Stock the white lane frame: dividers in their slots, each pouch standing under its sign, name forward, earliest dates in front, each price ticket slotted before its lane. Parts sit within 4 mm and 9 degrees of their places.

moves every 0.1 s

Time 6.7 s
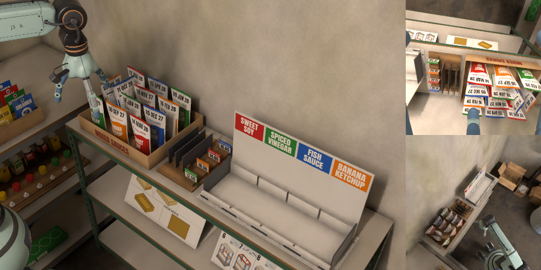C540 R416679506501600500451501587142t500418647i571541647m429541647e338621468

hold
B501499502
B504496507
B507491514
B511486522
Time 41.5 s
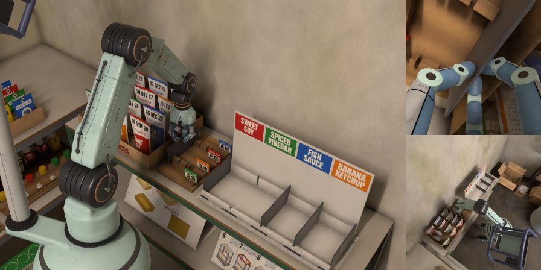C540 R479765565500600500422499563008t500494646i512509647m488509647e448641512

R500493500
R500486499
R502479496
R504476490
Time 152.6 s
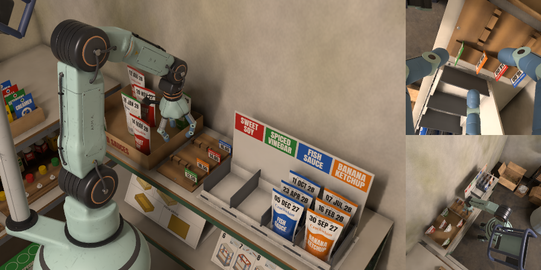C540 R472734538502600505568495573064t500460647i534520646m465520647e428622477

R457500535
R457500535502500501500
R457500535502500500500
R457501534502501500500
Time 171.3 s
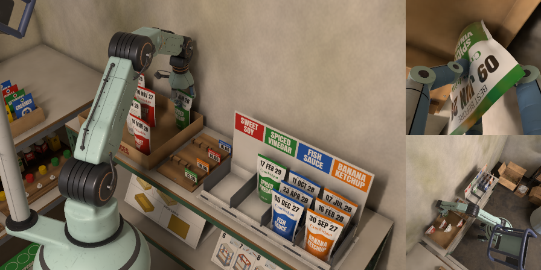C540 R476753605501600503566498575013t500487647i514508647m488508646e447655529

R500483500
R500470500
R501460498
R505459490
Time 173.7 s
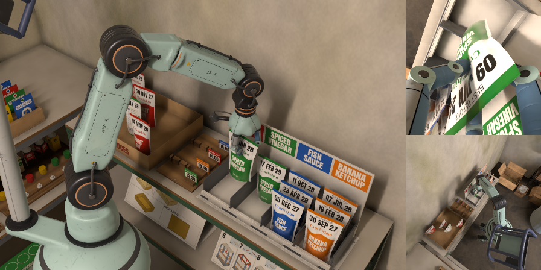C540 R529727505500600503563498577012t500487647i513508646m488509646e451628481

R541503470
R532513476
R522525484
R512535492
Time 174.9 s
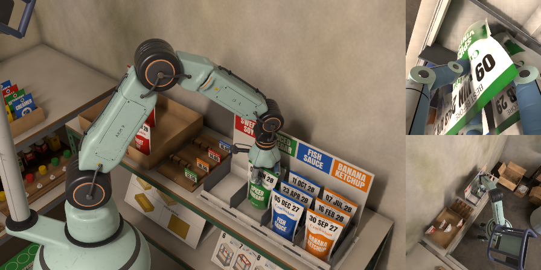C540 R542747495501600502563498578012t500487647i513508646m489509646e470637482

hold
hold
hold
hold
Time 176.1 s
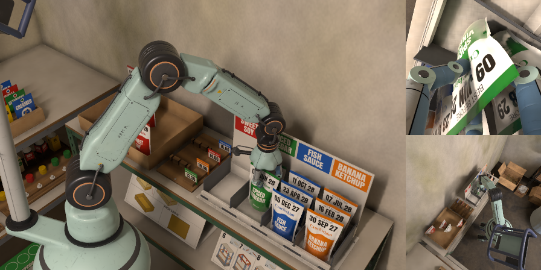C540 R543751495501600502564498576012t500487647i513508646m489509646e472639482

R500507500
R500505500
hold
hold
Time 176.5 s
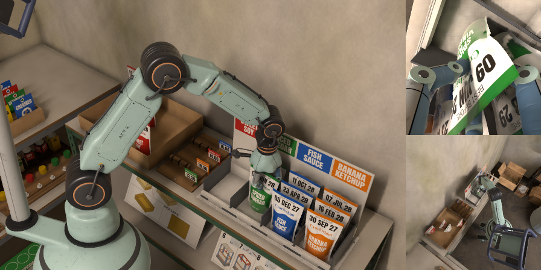C540 R543753495501600502564498576012t500487647i512508646m489509646e473640482

hold
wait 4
R500500500t500506497
Rt500499499i500499499m499498499
Rt500485501i512506501m487505501
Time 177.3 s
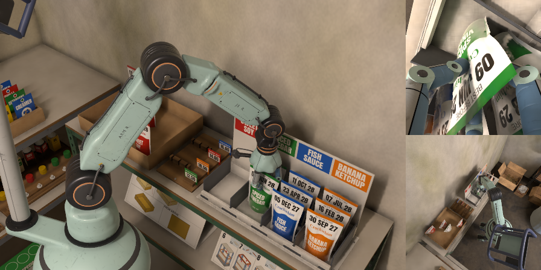C540 R543753495501600502564498576015t500484647i513508646m488509646e473640482

Rt500476500i521511501m478510501
Rt500477499i521511500m478511500
Rt500486499i513507500m486508500
Rm494504500
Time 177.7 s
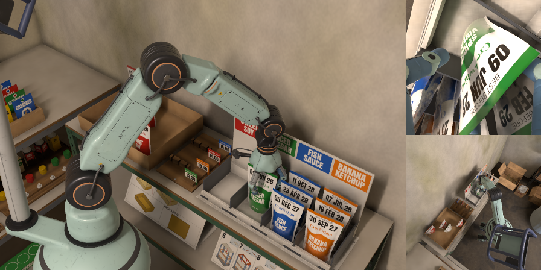C540 R543753495501600502564498576062t500460647i534519647m466519647e473640482

Rt500499500
hold
R500493500t500501500
R500484500
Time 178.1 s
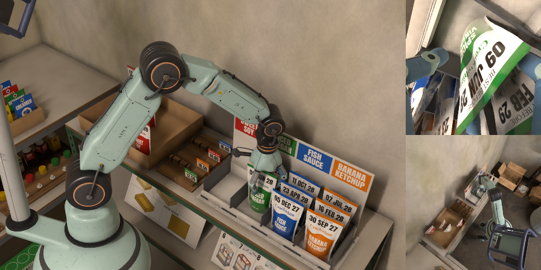C540 R544751495501600502564498576064t500460647i534520647m466520647e473640482

R500472500
R499464501
R495465505
R488473510
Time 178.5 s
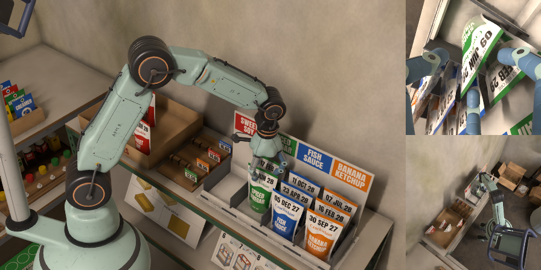C540 R542737496501600502564498576063t500460647i534520647m466520647e466635481

R477482520500496500500
R467491528500492500500
R464496530500488501500
R466499528500483501500
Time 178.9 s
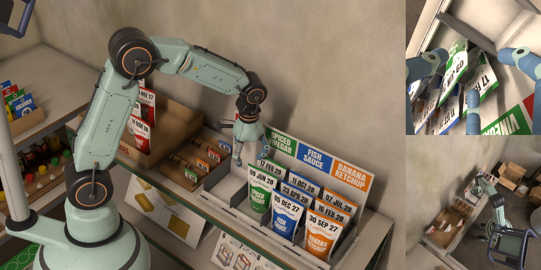C540 R528733508501600502553498585063t500460647i534520647m466520647e456630483

R471500524500481501500
R476501520500481501500
R479501518501481500500
R480500517501481500500
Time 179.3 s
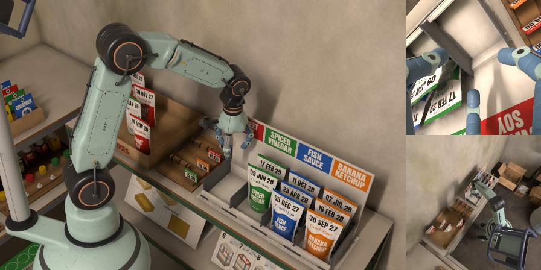C540 R518733517500600502526498597063t500460647i534520647m466520647e450628484

R480500516500481501500
R481500516500482501500
R482500516501482500500
R481500516501481500500
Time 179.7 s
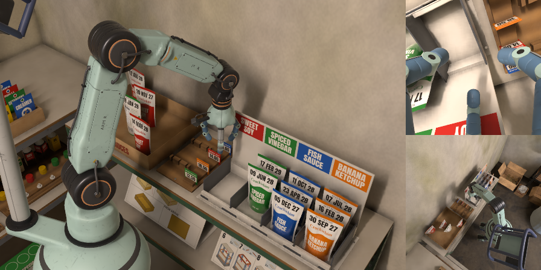C540 R509733524500600502498498600063t500460647i534520647m466520647e445627485

R481500516500481501500
R481500516500481501500
R481501516500482500500
R481500516500482500500
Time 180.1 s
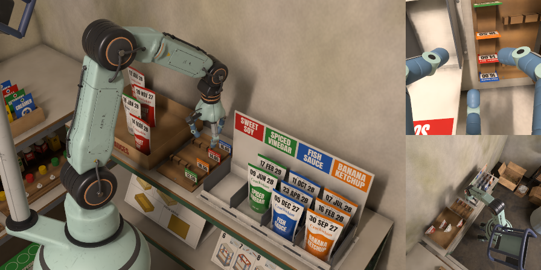C540 R501733531499600501470498595063t500460647i534520647m466520647e442627486

R481500516500481500500
R481500515501481501500
R481500515501481501500
R481500516500481500500
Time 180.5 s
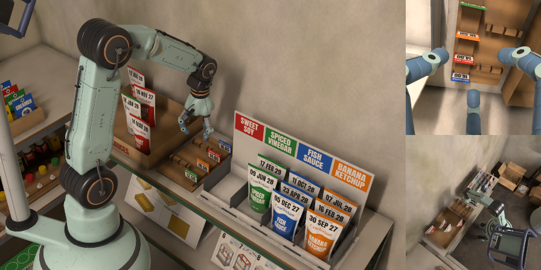C540 R493733538498600501444498583063t500460647i534520647m466520647e440626487

R481501516500482500500
R481501516500482500500
R481500516500481501500
R481500516501481501500
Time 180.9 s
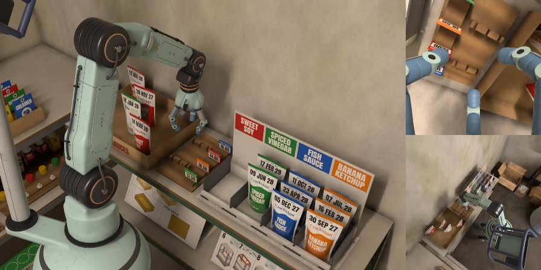C540 R484733546498600500423498563063t500460647i534520647m466520647e438626489

R481500516501482500500
R481500515500482500500
R481500516500481500500
R481500516500481501500
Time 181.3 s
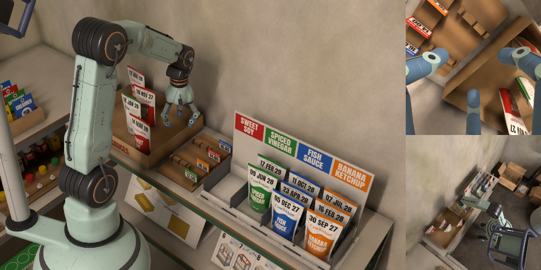C540 R476733553498600500408498539063t500460647i534520647m466520647e436627491

R481501515500482501500
R481501516501481500500
R481500516501481500500
R481500516500482500500
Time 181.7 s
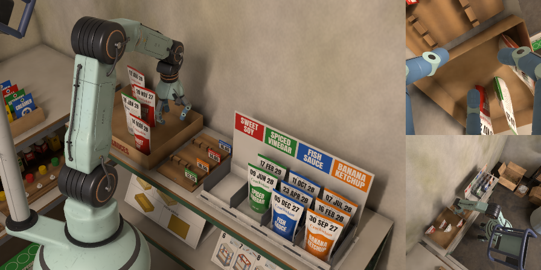C540 R468734560498600499401498511063t500460647i534520647m466520647e435627493

R481500516500482501500
R481500516500481501500
R481500515501481500500
R481501515501481500500
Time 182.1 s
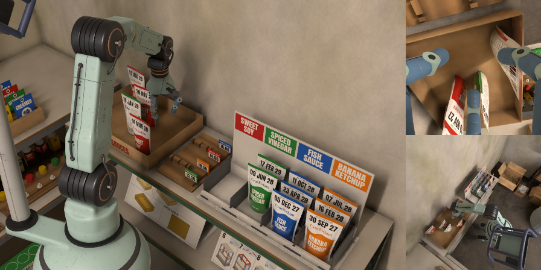C540 R459734567498600499401498483063t500460647i534520647m466520647e434629497

R481500516500482500500
R481500516500481500500
R481501516500481501500
R481500516500482501500
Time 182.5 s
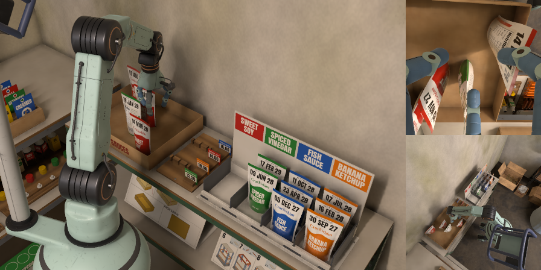C540 R451734574499600498410498456063t500460647i534520647m466520647e432630501

R480500516500482500500
R478501518501481500500
R473501522501481501500
R469501526500482501500
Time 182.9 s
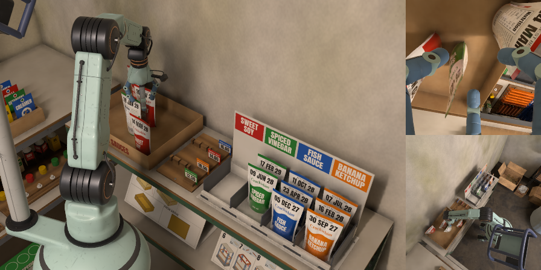C540 R440734583499600498427498432063t500460647i534520647m466520647e430633506

R468500528500485500500
R468501527501489500500
R475501520
R485500512500498500500
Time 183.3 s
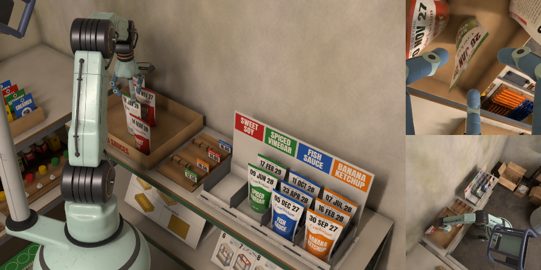C540 R429734593500600497436498423063t500460647i534520647m466520647e426637514

R493499506
hold
hold
hold
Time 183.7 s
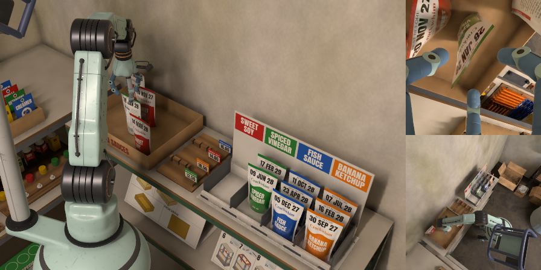C540 R427734594500600497437498423063t500460647i534520647m466520647e425638516

hold
R501505501t500505500i496498500m504497500
R501512501m505497500
R500521501500501500500t500505500i495498500
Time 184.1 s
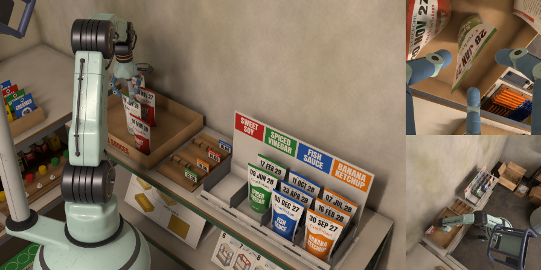C540 R428738594500600497437498423055t500465647i531518647m469518647e425639517

R500527501t500505500i496498500m505497500
R500531501t500505500i496497500m505497500
R500529500t500505500i496497500m505497500
R500523499t500505500i496497500m505497500
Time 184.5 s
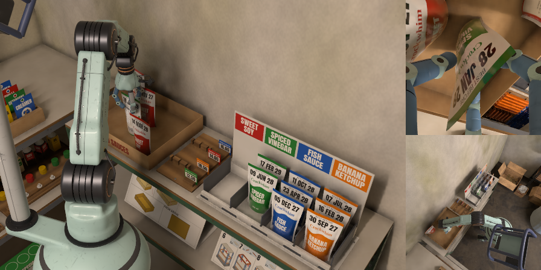C540 R428750594500600497436498423043t500471647i527515647m474515647e426643521

R500515500t500505500i496498500m505497500
R500507500t500505500i495498500m505497500
Rt500505500i495498500m505497500
Rt500505500i496497500m505497500
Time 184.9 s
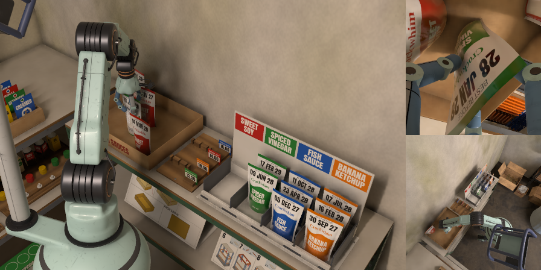C540 R428753594500600497436498423032t500476647i522513647m480512647e426644523

R500500500t500505500i495497500m505497500
Rt500506500i495497500m506497500
Rt500506499i495497499m506496499
Rt500507499i494497499m507496499
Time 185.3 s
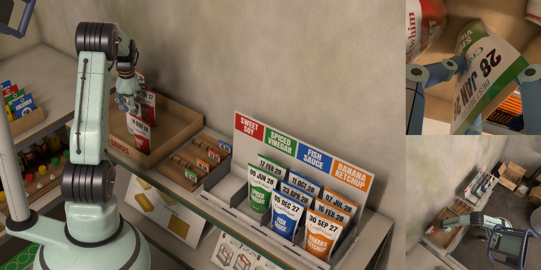C540 R428753594500600497436498423024t500481647i518511647m483510648e426644523

Rt500507499i494496499m507496498
Rt500507499m507496498
Rt500502499i495496500m503498499
Ri495496500
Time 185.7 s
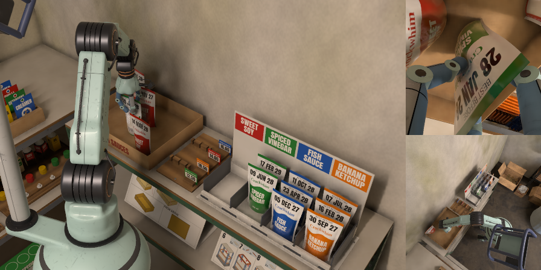C540 R428753594500600497436498423019t500482648i514509648m485509648e426644523

Ri494496499
Ri493495499
Ri493495498
Ri492495498
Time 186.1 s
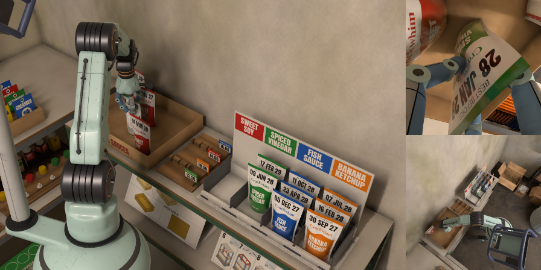C540 R428753594500600497436498423017t500481648i511507648m485509648e426644523

Rt500505498i494496497m506497497
Rt500509496i491494494m511494495
R500495500t500510496i491494494
R500488500
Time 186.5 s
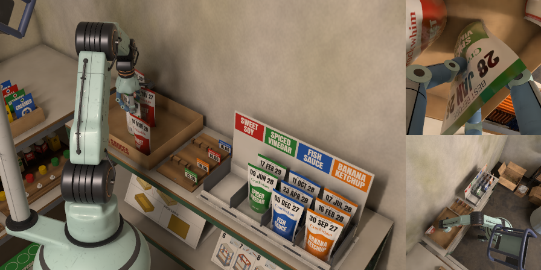C540 R428752594500600497436498423010t500483647i509506647m489506646e426644523

R503477497
R507466493t500507497
R515462486500501500500
R523464477
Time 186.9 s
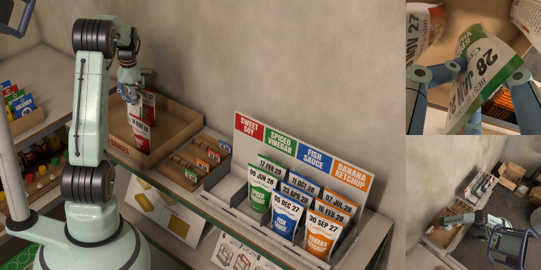C540 R432738590500600498435498424010t500484647i509506647m489506646e427638515

R530470470500505501500
R533478467500511500500
R531485470500516500500
R526490475500518500500
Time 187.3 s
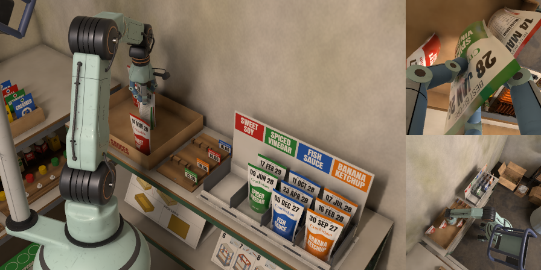C540 R446729576498600499423498437010t500484647i509506647m489506647e430630502

R522493479499518499500
R519495482499519499500
R517496484499519499500
R516497484500518500500
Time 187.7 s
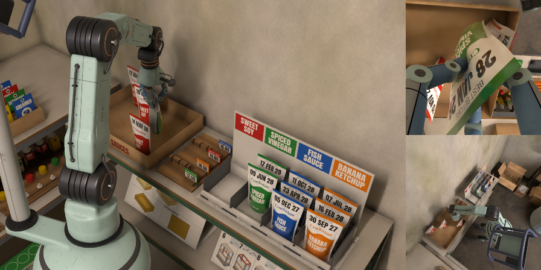C540 R453728569499600499409498458010t500484647i509506647m489506647e431628495

R516497484500518500500
R516497484500519499500m507496496
R516498484499519499500
R517498484499518499500
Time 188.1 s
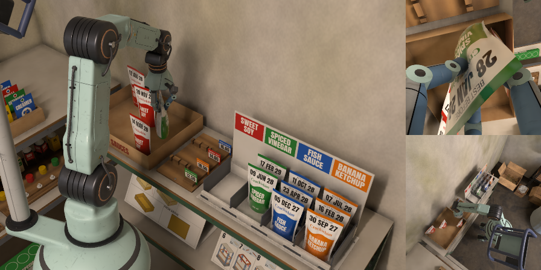C540 R461727561499600499401499488010t500484647i509506647m489506646e431626490

R517498485500518499500
R516498485500519499500
R516498484500519500500
R516498484500518500500
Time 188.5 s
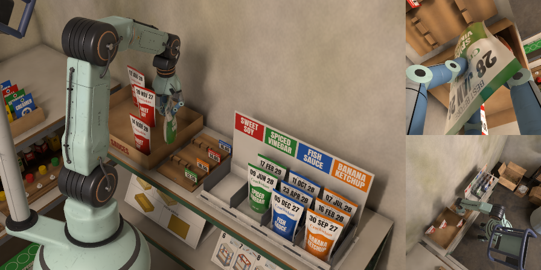C540 R468726554499600500401499517010t500484647i509506647m489506646e432625487

R516498484499518499500
R516498484499518499500
R517498484500519500500
R517498484500519500500
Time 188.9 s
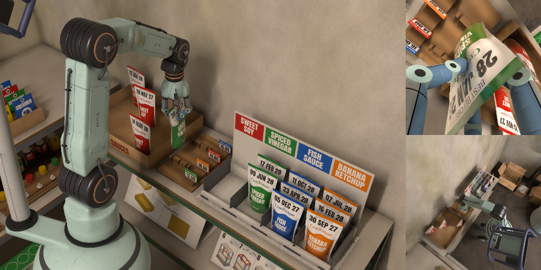C540 R475726547499600500410499544010t500484647i509506647m488506646e432624484

R516498484499518499500
R516498484499518499500
R516498484499518499500
R516498484500518499500
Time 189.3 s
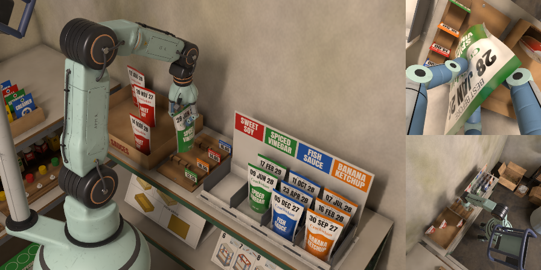C540 R482725540500600499425500567010t500484647i509506647m489506646e432624482

R516498484500519499500
R516498484499519500500
R516498484499518500500
R517498485499518499500
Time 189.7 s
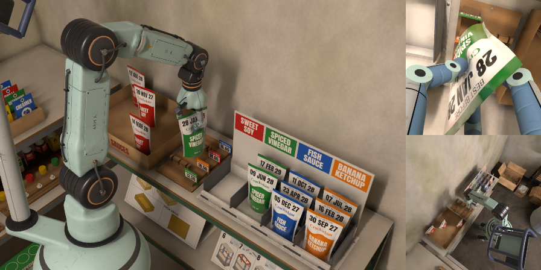C540 R489724533500600499447501585010t500484647i509506647m489506646e432623481

R516498485500518499500
R516498484500519500500
R516498484499519500500
R517498484499518499500
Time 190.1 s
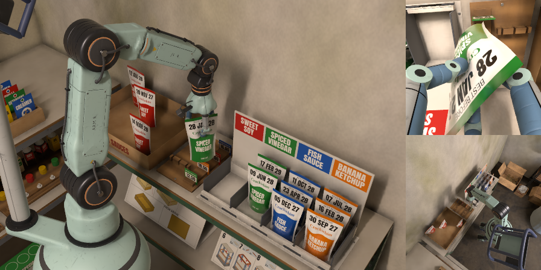C540 R496724526500600499473501596010t500484647i509506647m489506646e434623480

R517498484499518499500
R516498484499518500500
R516499484499518500500
R516499484499519499500
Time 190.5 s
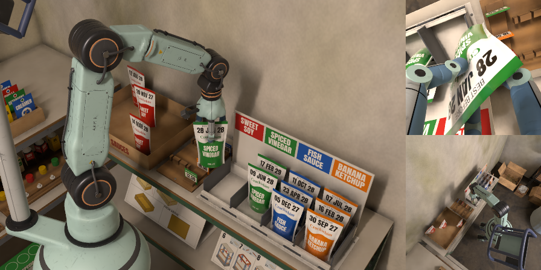C540 R504724519499600498501502600010t500484647i509506647m489506646e436624480

R516498484499519499500
R516498484500518500500
R517499484500518500500
R517499483499518500500
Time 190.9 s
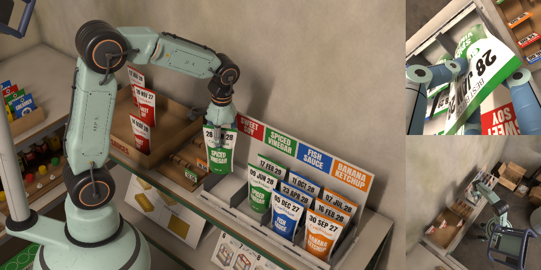C540 R511723511499600498529502596010t500484647i509506647m489506646e439624480

R518500482499519500500
R520501481499519499500
R524503476499518499500
R529505471500517500500
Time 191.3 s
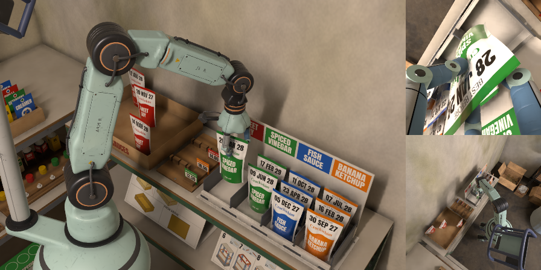C540 R520724502499600498554503584010t500484647i509506647m489506646e445626480

R532511468500513500500
R533517467499508499500
R528525472
R520532480
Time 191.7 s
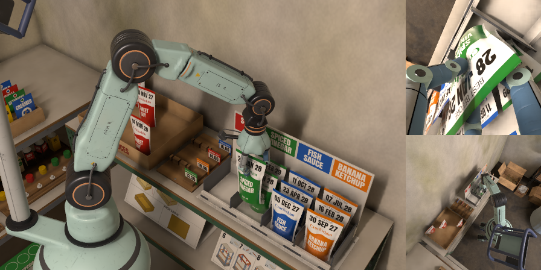C540 R533733489498600498563503578010t500484647i509506647m489506646e457630479

R511531489
R504523496500500500500
R501513499
hold
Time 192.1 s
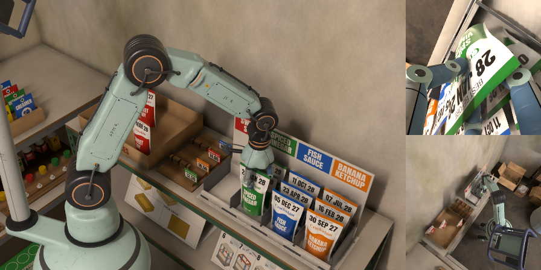C540 R535742487498600498563503578010t500485647i509506647m488505646e464633479

hold
hold
hold
hold
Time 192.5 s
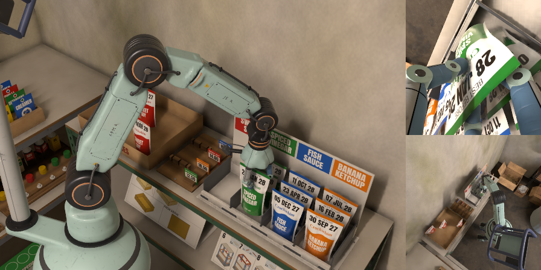C540 R535742487498600498563503578010t500485647i509506647m489505646e464633479

hold
hold
hold
R500500500
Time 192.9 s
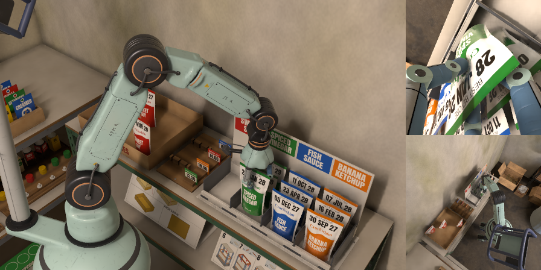C540 R535742487498600498563503578010t500485647i509506647m488505646e464633479

hold
hold
R500502504500502500500
R500506507500503500500
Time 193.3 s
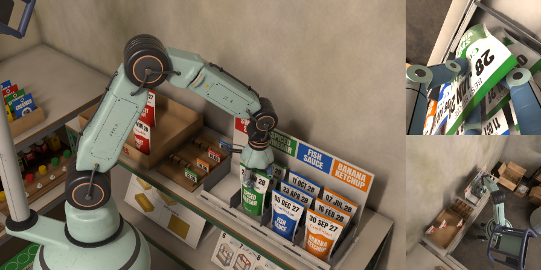C540 R535743488498600498564503577010t500485647i509506647m488505646e464633479

R500510505
R499512501
R499512499
R498512498
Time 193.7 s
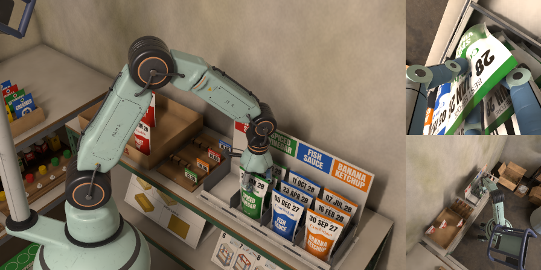C540 R535748488498600498565503576010t500485647i509506647m488505646e466635480

R499511499
R500509500
R500507500
R500505500
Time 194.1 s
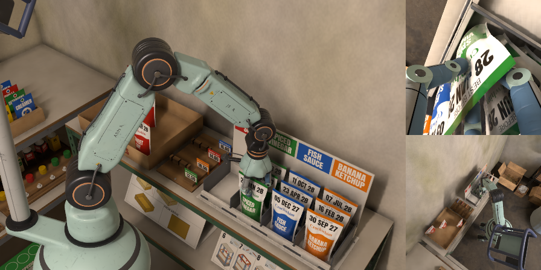C540 R535753488498600498565503576010t500485647i509506647m488505646e468636480

hold
hold
hold
R500500499
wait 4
R500500500t500504498i494495496m506498497
Rt500495500i504502499m496503500
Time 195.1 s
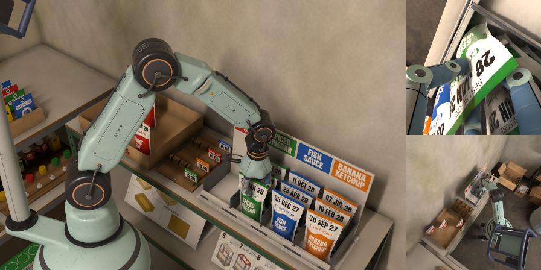C540 R535753488498600498565503576010t500484647i509506647m488506646e469636480

Rt500482501i519510500m483511501
Rt500477500i525513500m478513500
Rt500481500i522512500m481512500
Rt500491499m489506499
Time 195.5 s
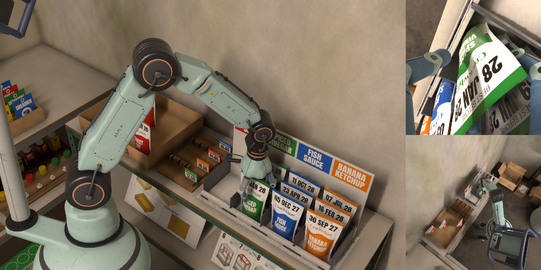C540 R535753488498600498565503576059t500461647i532518647m468519647e469636480

Ri505503500m496503500
Ri501501500
R500497500
R500490501
